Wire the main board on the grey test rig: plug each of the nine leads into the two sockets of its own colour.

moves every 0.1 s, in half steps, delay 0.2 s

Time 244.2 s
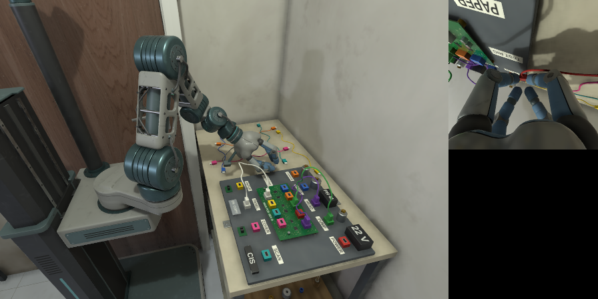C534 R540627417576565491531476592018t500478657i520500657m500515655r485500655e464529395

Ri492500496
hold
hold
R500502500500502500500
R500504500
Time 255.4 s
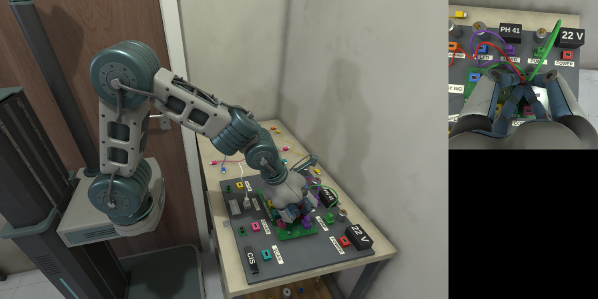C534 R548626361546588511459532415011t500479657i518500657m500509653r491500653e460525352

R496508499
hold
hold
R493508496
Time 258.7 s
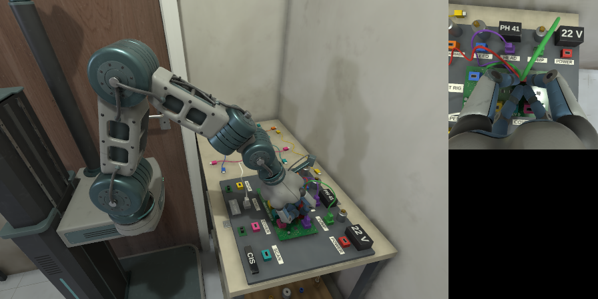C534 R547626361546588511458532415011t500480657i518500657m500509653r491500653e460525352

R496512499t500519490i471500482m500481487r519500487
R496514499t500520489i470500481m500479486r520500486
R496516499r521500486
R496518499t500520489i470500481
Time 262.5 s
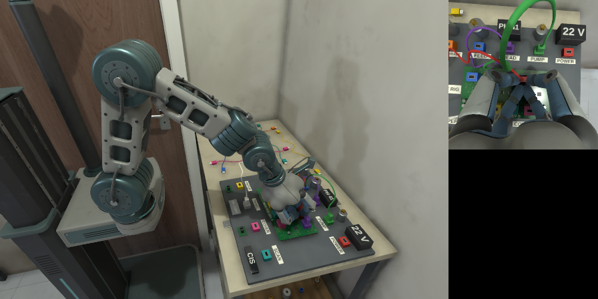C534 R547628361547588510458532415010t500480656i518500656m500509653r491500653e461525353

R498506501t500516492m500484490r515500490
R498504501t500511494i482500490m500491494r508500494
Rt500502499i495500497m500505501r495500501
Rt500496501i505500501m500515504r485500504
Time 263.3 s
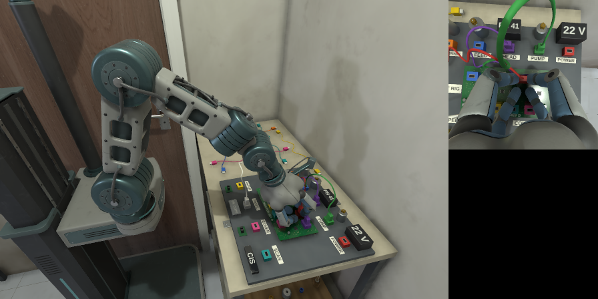C534 R547628361545588511457532415027t500477656i522500657m500523657r477500657e461525352

R486468498i506500501r498500501
R476456496t500496501i505500501
R474450495497496503500t500501500i503500501
R480438497489482509500i499500500
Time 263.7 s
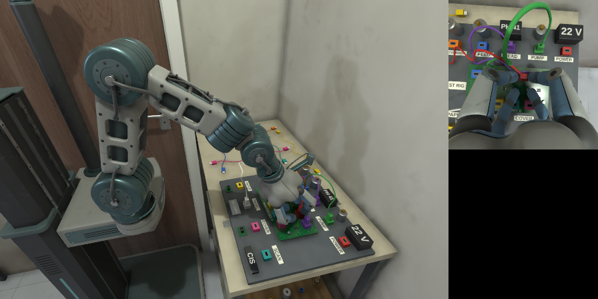C534 R544622361545589511458532415033t500472658i528500658m500525657r475500657e455524352

R490424499481466517500i497500500e482498497
R495414503475446524500
R498414508470430525500
R502440521470418517500
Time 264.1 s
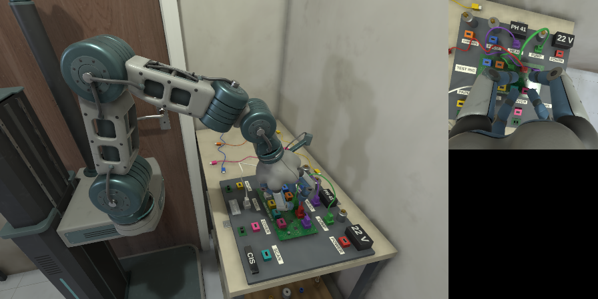C534 R541607360534594508476517404032t500474658i526500658m500525657r474500658e451523352

R505472533473412509500
R508490538474408503500
R510494540477408502500
R509494544479408502500
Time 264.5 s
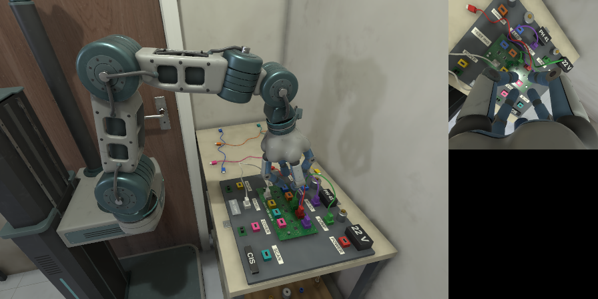C534 R541599366522597505536497407032t500474658i526500658m500525657r474500658e456523355

R509494542479408502500
R510494546479406500500
R509496548481408501500
R509496550483408502500
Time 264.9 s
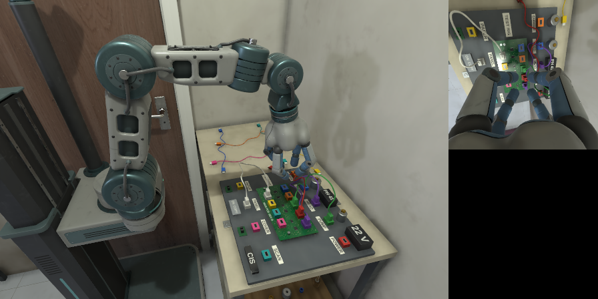C534 R543598375518598504586486451032t500474658i526500658m500525657r474500658e461524359

R507496550483408502500
R504496553483406502500
R505494555485406502500
R503496555484406504500
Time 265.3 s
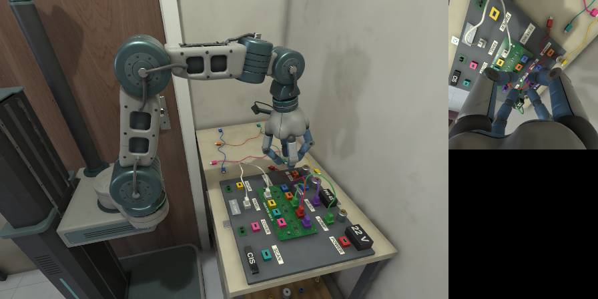C534 R544596387515599503595485526032t500474658i526500658m500525657r474500658e465525364

R502500554487406503500t500498500i502500500m500502500r498500500e523510521
R499510556491406504500
R498520551496406505500m500502500
R502532552503406505500
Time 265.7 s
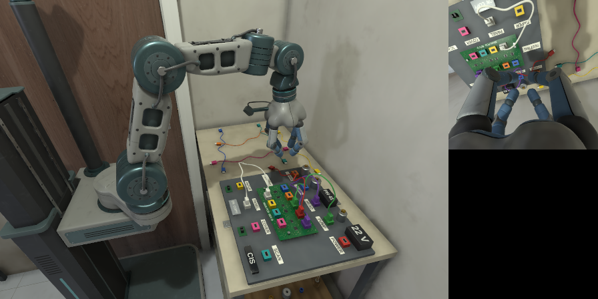C534 R544597397511599503564491577034t500473658i527500658m500526657r473500658e470527369

R501540550507406504500
R500542546512408503500
R498544545515408500500
R497548543517408498500
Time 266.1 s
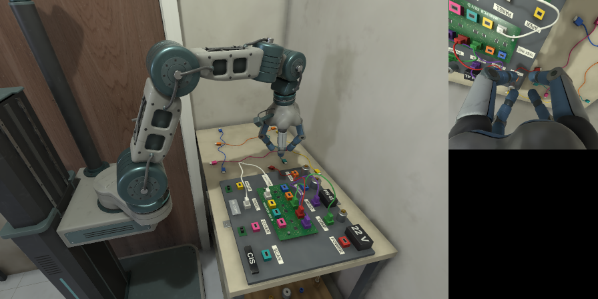C534 R544606409502599512493488599036t500472658i528500658m500527657r472500658e477530371

R495552540518408497500
R495556540521408493500
R496558538524408490500e540542497
R495556534524412488500
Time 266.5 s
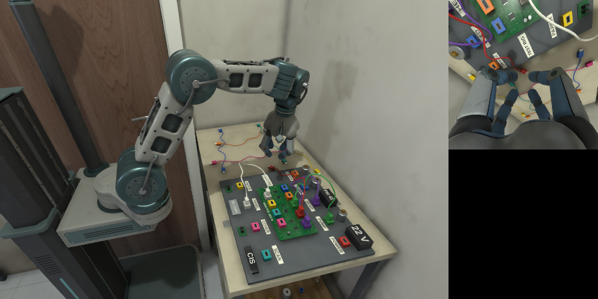C534 R542617419492597523432478570036t500472658i528500658m500527657r472500658e486535372

R496552530522422487500
R497532520515452492500
R498512508507482496500
hold
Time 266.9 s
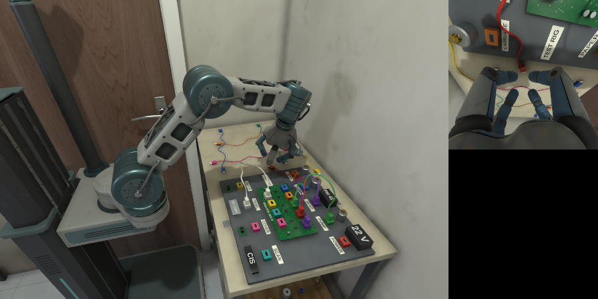C534 R541625424486594531407477529036t500472658i528500658m500527657r472500658e493543373

hold
hold
R500514500499498502500
R502526501
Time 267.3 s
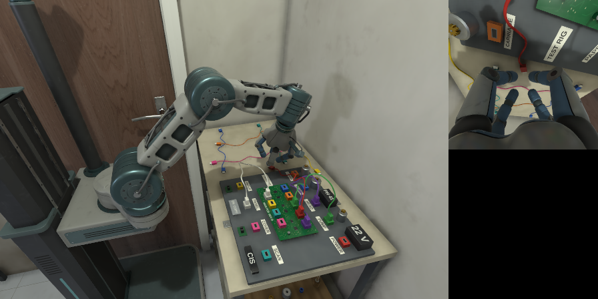C534 R541625424486594531407477529036t500472658i528500658m500527657r472500658e492543372

R501532502500498500500
R499526502
R498522499
R500520500t500506500i494500500m500495500r505500500
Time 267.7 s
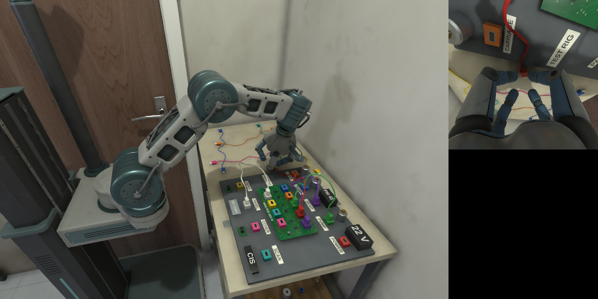C534 R541631424485594531407476528036t500472658i528500658m500527657r472500658e494546373

R500514500
R500508500t500506500i494500500r505500500
R500508500t500502499i498500499r502500499
R500508500t500503498i496500498m500497498r504500498
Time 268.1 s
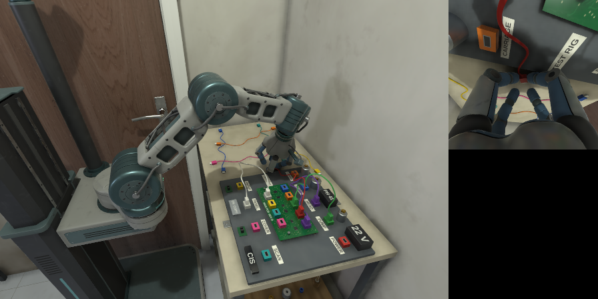C534 R541634424486594531407477528026t500478658i522500658m500523657r477500658e494547373

hold
R499508502t500502499i497500499
hold
hold
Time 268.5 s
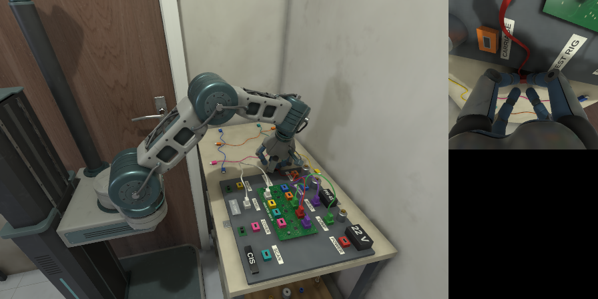C534 R541634424486594531407477528022t500479657i521500656m500520656r480500656e494547373

R499506502
R499504502
hold
R499502502
R499500502
R499498502
R500494500
R501490498
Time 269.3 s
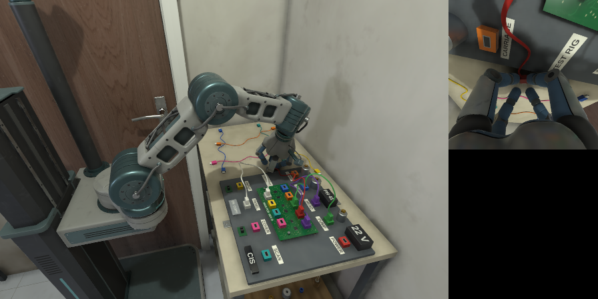C534 R541634424485594531407476528023t500478657i522500657m500520655r480500656e494547373

R501486498
R500484500
R500482500
R500482500
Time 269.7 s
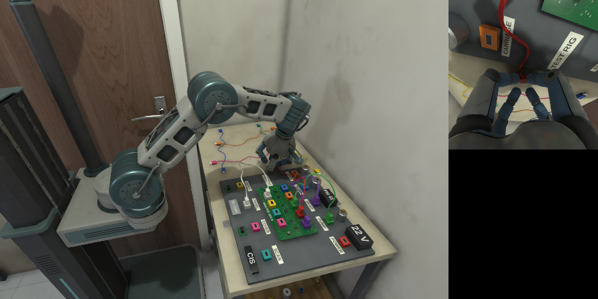C534 R541631424486594531407477528023t500478657i522500657m500520655r480500656e494546373

R500488500
hold
hold
hold
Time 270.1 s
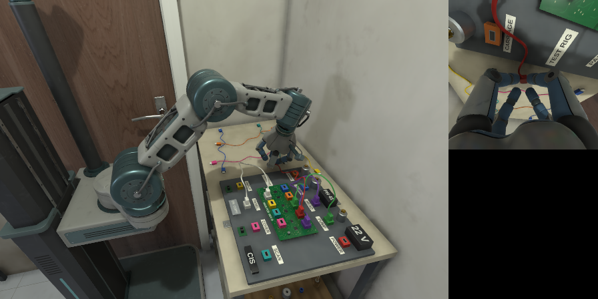C534 R541629424485594531407476528023t500478657i522500657m500520655r480500656e493545373

R500490500491524495500
R500480500482548491500
R498474499479560486500
R499476496481560484500
R502478494484562483500
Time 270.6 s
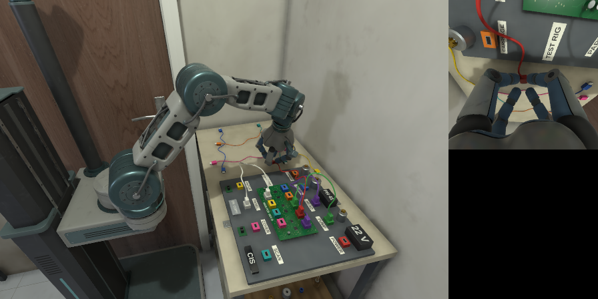C534 R541626424498597524417485554023t500478657i522500657m500520655r480500656e485539374

R500476494489562480500
R500478494491562479500
R500484492494562478500e459488514
R502496492496560476500e463494515
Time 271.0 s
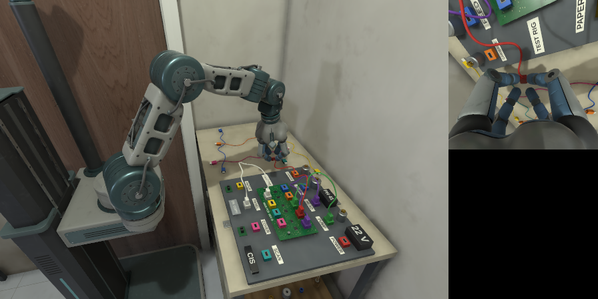C534 R542621422522597511453501588023t500478657i522500657m500520655r480500656e473533376

R500508492499560473500e468496518
R498516491504558472500e477500523
R498520493506556471500e479508525
R499522489509556467500
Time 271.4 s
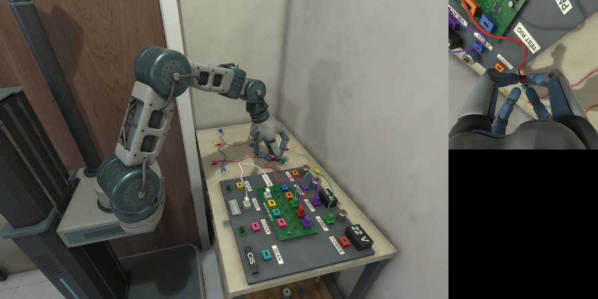C534 R543622420540592500489505599023t500478657i522500657m500520655r480500656e467532379

R497522489512554466500
R496522491516552465500
R494522490515548467500
R496520493510530478500
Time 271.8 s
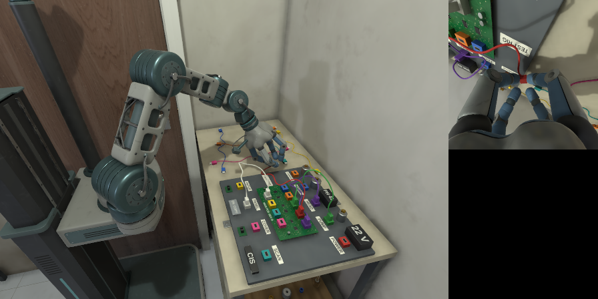C534 R543626417558581488529493596023t500478657i522500657m500520655r480500656e463535385

R499522498
R500520500
R500514500500500500500
R500508500
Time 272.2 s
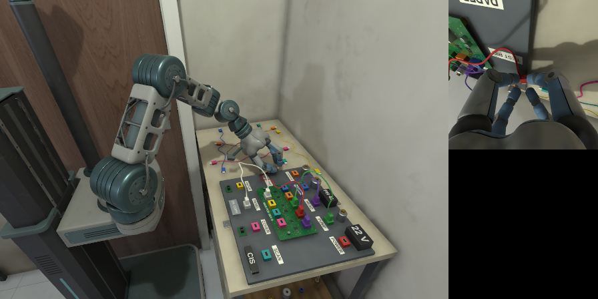C534 R543630416564575484540485590023t500478657i522500657m500520655r480500656e463538389

hold
hold
hold
R498506501502496492500
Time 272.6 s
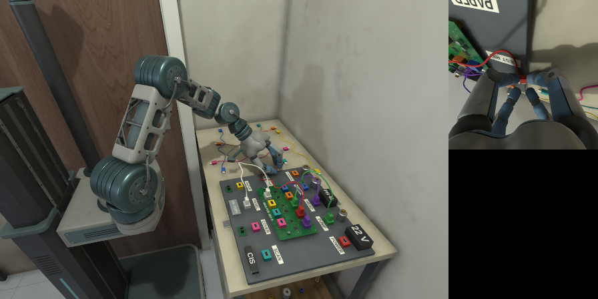C534 R543631416564575484540485590023t500478657i521500657m500520655r480500656e464538390

R495510503504494485500
R493510502503492480500
R496512501503492480500
R496516501502494486500
